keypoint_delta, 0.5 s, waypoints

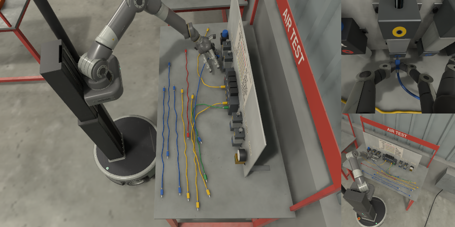R 196 1302 1178, 65 76 -6, -10 0 -99, 7, tips 0 -18 174, 30 125 157, 0 12 177, -30 127 155. Base. Camera 1368, -7 87 49, 100 8 0

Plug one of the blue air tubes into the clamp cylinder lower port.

R507501500498500494500500506t500527486i500502499m500457472 B500500500
